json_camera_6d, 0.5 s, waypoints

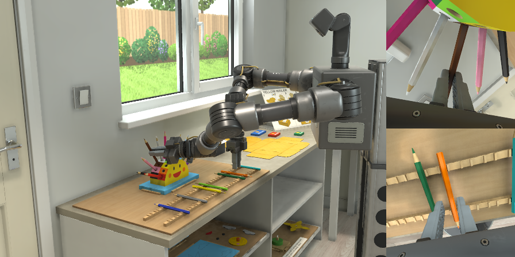R 193 165 1889, 2 98 20, 55 -18 82, 22. L -165 96 1739, -92 9 39, -23 69 -69, 9. Base. Camera 614, -2 -98 -20
{"right": {"position": [0.193, 0.165, 1.889], "rotation": [-0.834, -0.094, 0.543, 0.551, -0.176, 0.816], "gripper": 0.022}, "left": {"position": [-0.165, 0.096, 1.739], "rotation": [0.325, 0.719, 0.614, -0.226, 0.690, -0.688], "gripper": 0.009}, "base": [0.000, 0.000, 0.000]}

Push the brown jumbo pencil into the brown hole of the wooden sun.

{"right": {"position": [0.193, 0.168, 1.890], "rotation": [-0.834, -0.095, 0.543, 0.551, -0.176, 0.816], "gripper": 0.022}, "left": {"position": [-0.162, 0.102, 1.744], "rotation": [0.326, 0.719, 0.614, -0.225, 0.690, -0.688], "gripper": 0.000}, "base": [0.000, 0.000, 0.000]}
